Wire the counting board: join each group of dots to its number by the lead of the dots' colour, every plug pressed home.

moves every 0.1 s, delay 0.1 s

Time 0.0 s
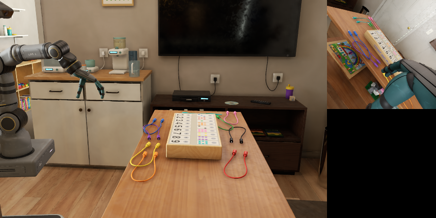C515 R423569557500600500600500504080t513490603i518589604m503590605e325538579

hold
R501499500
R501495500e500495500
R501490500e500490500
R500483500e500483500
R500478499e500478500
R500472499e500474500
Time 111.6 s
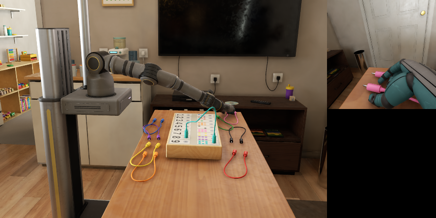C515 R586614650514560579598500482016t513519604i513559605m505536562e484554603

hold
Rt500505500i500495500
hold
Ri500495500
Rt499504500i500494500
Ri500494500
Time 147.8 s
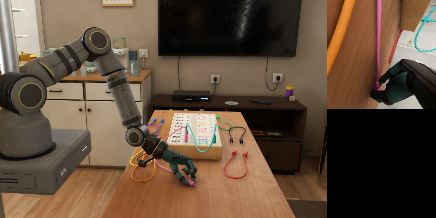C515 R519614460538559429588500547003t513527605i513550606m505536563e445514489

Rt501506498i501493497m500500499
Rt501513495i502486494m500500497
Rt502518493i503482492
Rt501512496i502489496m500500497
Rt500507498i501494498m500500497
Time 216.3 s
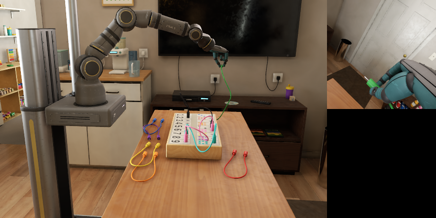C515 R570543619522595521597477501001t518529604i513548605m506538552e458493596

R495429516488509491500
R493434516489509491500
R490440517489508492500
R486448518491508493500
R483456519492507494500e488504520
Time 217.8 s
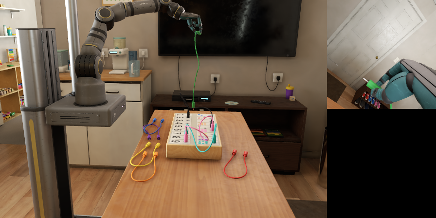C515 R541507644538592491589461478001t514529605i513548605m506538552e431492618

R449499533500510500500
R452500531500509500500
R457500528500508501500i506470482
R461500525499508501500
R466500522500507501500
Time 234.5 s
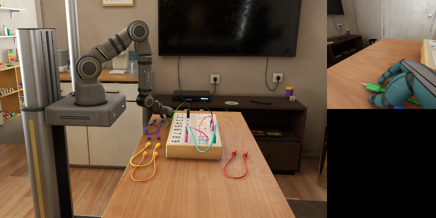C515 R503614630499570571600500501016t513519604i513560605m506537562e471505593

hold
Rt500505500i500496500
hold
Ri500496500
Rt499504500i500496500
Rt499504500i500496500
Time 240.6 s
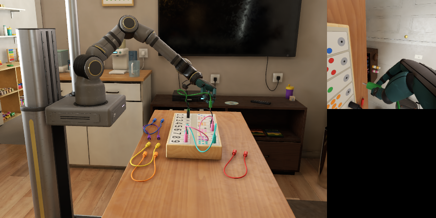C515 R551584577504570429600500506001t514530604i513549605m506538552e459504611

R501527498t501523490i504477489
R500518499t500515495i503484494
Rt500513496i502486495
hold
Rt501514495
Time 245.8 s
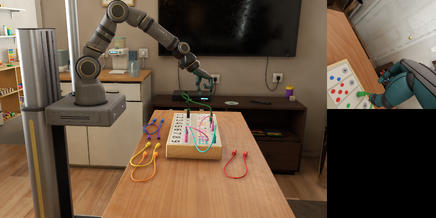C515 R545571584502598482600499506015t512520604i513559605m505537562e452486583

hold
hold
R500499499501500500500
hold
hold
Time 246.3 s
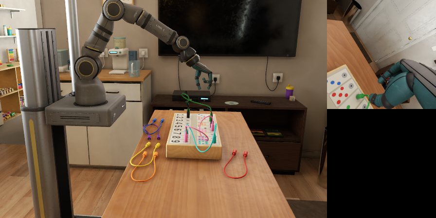C515 R544566585501599488600500506015t512520604i513559605m505537562e448484579

hold
R507502491505502500500
R514504482510505500500
R522508471515508500500
R526510465518510500500
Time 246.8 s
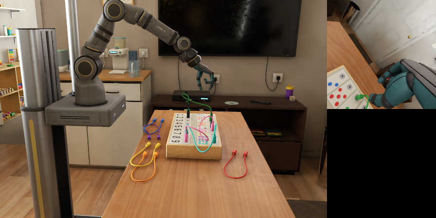C515 R547567582501600494600500503015t512520604i513559605m505537562e450484577

R528512461520511500500
R529512460522512499500
R527511461521511498500
R525510463520511497500
R522509467517509497500
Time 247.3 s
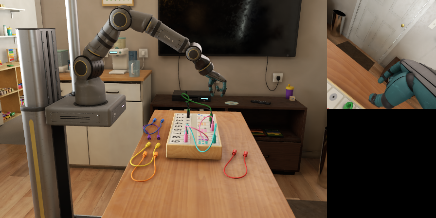C515 R558571569502598521599501488015t512520604i513559605m505537562e459492563

R520508472515508497500
R516507477512507497500
R513506482509506497500
R508504488506504498500
hold
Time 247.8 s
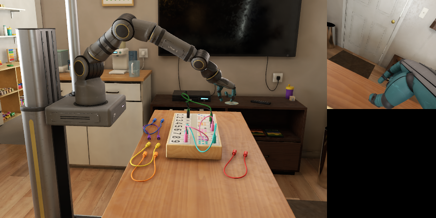C515 R565574559508592538598500478015t512520604i513559605m505537562e463501552

hold
hold
hold
B500497500
B500487500
B500472500
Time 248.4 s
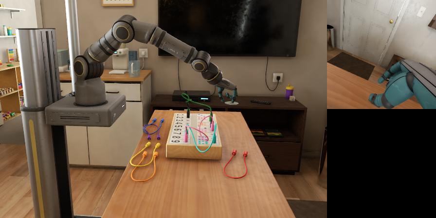C515 R566575558509591539597500477015t512520604i513559605m505537562e463503550

B501457500
B501446500
B501439500
B500435501
B500436501
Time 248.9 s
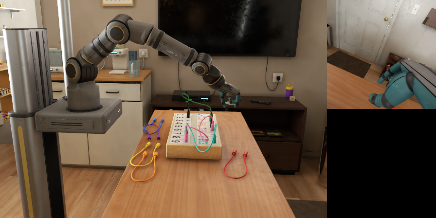C515 R563575534509591539597500477015t512520604i513559605m505537562e461503529

B501442500
B501452500
B501465500
B500480500
hold
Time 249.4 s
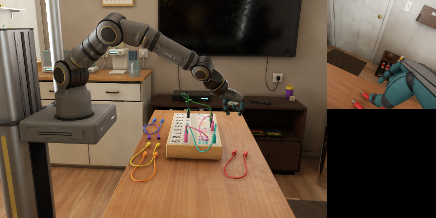C515 R561575509509591540597500477015t512520604i513559605m505537562e459503503

hold
hold
hold
hold
R505502493504502499500
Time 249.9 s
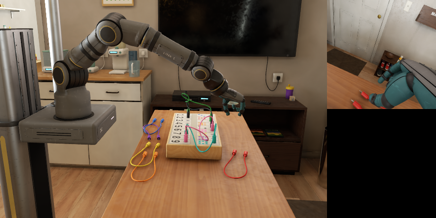C515 R561575509509591540597500477015t512520604i513559605m505537562e459503501

R511505486508504498500
R518515477513507497500
R521525474515508496500
R519540477513508496500
R514550483510506496500
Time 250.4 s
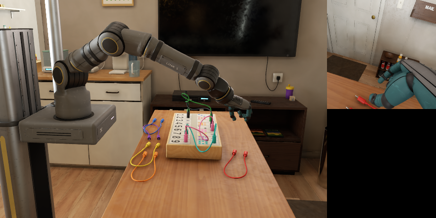C515 R567579503515585550596501471015t512520604i513559605m505537562e461510496

R509555491507504497500
R507553497504503498500
R506547504
R506540509501501499500
R506531513
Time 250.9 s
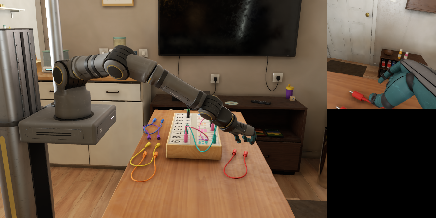C515 R571600500520580556594501466015t512520604i513559605m505537562e466528491

R505523513
R503514509
hold
hold
hold
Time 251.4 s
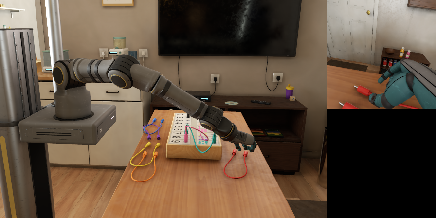C515 R572607504520580556594500466015t512520604i513559605m505537562e468535492

R500500500
hold
R501503503
R502508507501501500500
R503513511
R504516513502501499500
R504515512
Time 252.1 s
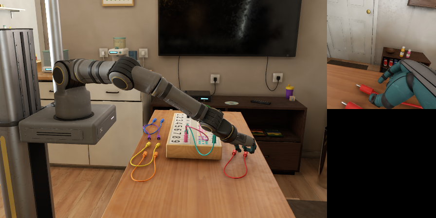C515 R573610507521580557594500465015t512520604i513559605m505537562e469537493

R504513511
R503509507
hold
hold
R500501501
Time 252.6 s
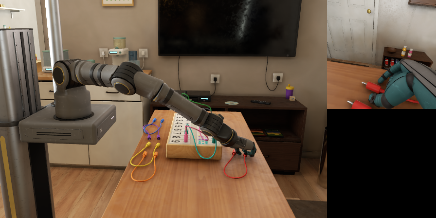C515 R574614510522579558594500465016t513520604i513559605m505537562e470541495

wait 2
Rt500504500i500496500
hold
Ri500496500
Rt499504500i500495500
hold
Rt499503500i500495500
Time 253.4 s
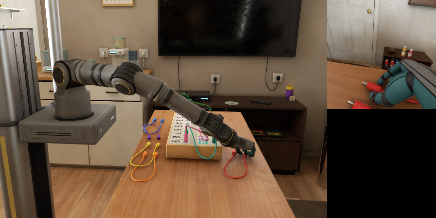C515 R574614510522579558594500465009t513524604i513555605m505537562e470541495

Rt499504500i500495500
Rt499504500i500495500
Rt499504500i500494500
Rt499500500i500498500
Rt500507498i501491497m500500499
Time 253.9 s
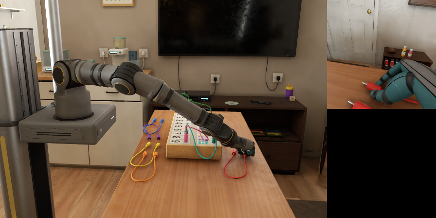C515 R574614510522579558594500465004t513527605i513550606m505537562e470541495

Rt501514495i503485494m500500497
Rt502519492i504481491
Rt501519493i503483492m500500497
Rt501520493i503482492m500500497
Rt501519493i503482492
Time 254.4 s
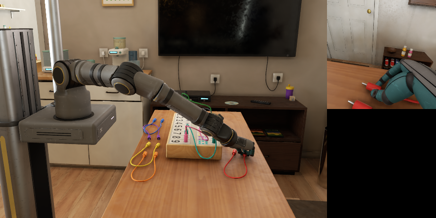C515 R574614510522579558594500465001t514528604i515548605m505537559e470541495

Rm500500497
hold
hold
Rt502518493m500500498
R500499500
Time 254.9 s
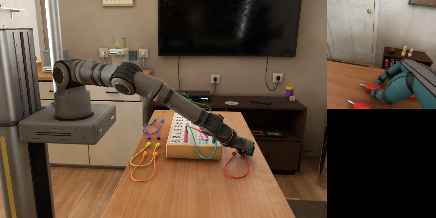C515 R574614510522579558594500465001t513529604i517548606m505537555e470541495

R500497500
R500492500t503519493i500481491m500501498
R500487499t503513496i499486495
R500485499t504508498i499491497
Ri500491497
hold
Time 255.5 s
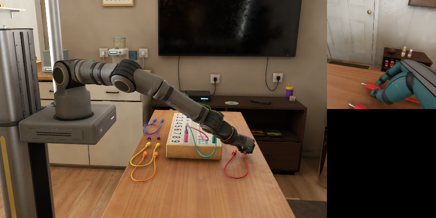C515 R574611510522579558594500465002t514528604i514549606m505538553e470539494

R500498500t501509497
hold
hold
R500485500t499513496i502487495
R499470500499500500500t500515495i503486494
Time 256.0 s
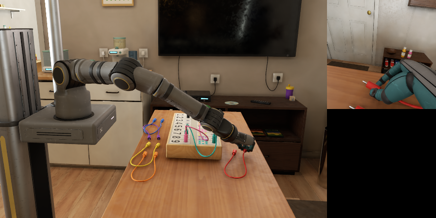C515 R574610510522579558594500465002t516528604i513548606m505538552e470538494

R497452503497500499500i503485494
R493442506494501499500t500515495
R490435510490501498500
R487432512488501497500t500516494i501483493
R486432513487501496500t501519492i502480491
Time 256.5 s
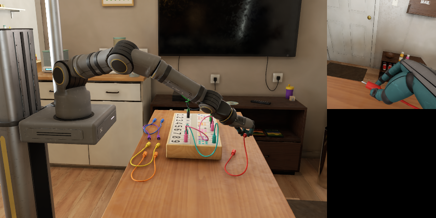C515 R573593512523581553593497464002t515528604i515548606m505538552e467522496

R486432514486501496500t502522491i505478490
R486432514486501496500t502525489i505475487
R486431514486501496500t502527487i506472485
R486431514486501495500t502530485i506470483
R486431514486500495500
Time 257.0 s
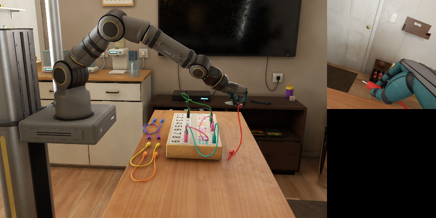C515 R568566516529588537592484465001t515529604i513548605m505538552e458498509

R486431514486500495500
R486431514486499494500i506470482
R486432514486499494500
R486432514486499493500
R486432514486499494500t501523490i505475488
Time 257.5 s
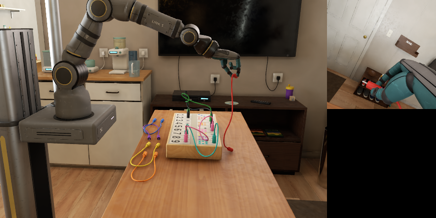C515 R562539522536591519590471469001t515529604i514548605m505538552e445485524

R486432514486499493500t500516494i503483493
R486434513487498493500t499513495i503485494
R486436513487498493500
R485440513488497494500i501484493
R484445514489496494500
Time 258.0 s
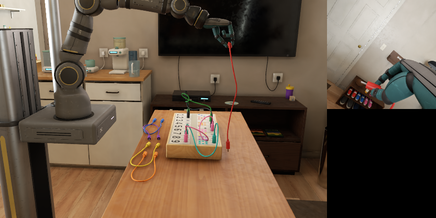C515 R557513527545589503588457478002t514529604i516549606m505538552e434480530

R482453516490495495500
R480461518492495495500t502515495
R480473519495494497500
R479485520497494498500
R478495521499493499500
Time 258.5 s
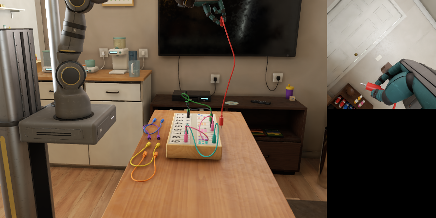C515 R550494533551586495585448489002t513528604i516548606m505538552e425478530

R476499523500493500500
R474500525500492500500t503515495i500485494
R473500526500492501500
R473500525500492501500
R473500525500492501500
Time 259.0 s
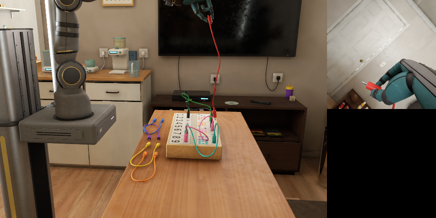C515 R540493543553585499585447499002t514528604i513548605m505538552e416477527

R475500523500492500500
R477500521500493500500
R481500518500494500500t501517494i503484493
R485500515500495501500t501515495i503486494
R488500511t500515495
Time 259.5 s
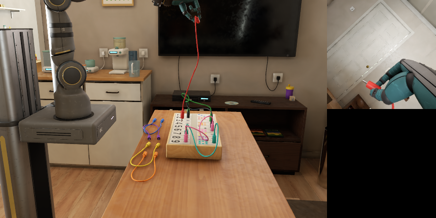C515 R529493553552585505585447508002t515528604i513548605m505538552e408477525

R492500508500497501500
R495500505
hold
hold
hold
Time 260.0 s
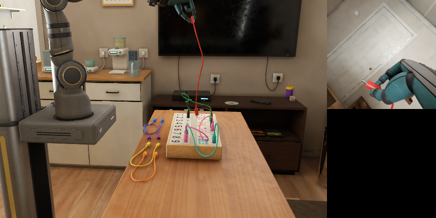C515 R526493556552585506585448511002t515528604i515548605m505538552e406477524

hold
hold
hold
R501500498
hold
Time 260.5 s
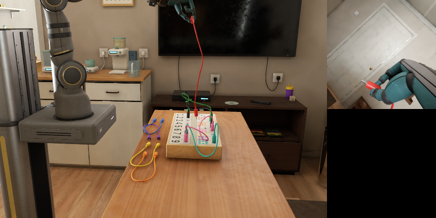C515 R526493556551586506585448511002t515528604i515548605m505538552e406477524

hold
hold
hold
hold
hold
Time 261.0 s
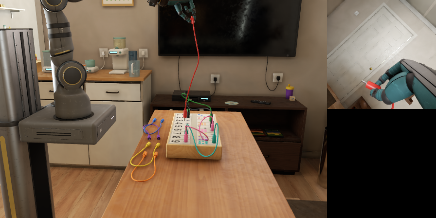C515 R526493556551586506585448511002t515528604i515548605m505538552e406477524

hold
hold
R501500499
hold
hold
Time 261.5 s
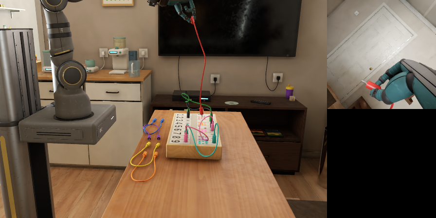C515 R526493556551586506585448511002t515528604i515548605m505538552e406477524

hold
hold
hold
hold
hold
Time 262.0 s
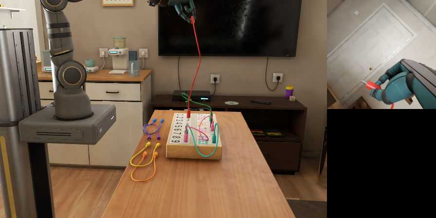C515 R526493556551586506585448511002t515528604i515548605m505538552e406477524

hold
hold
hold
hold
hold
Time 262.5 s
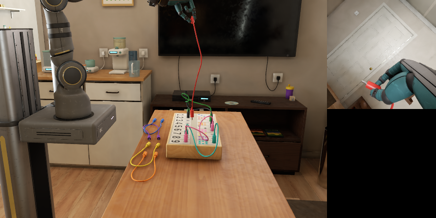C515 R526493556551586506585448511002t515528604i515548605m505538552e406477524

hold
R500499499
R498500498
R497500497
R495500496
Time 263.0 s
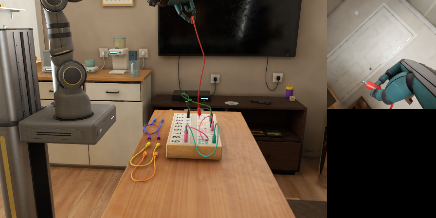C515 R526493556551586506585448511002t515528604i515548605m505538552e406477524

R494499496
R494499496
R494500496
R494500496
R494500496
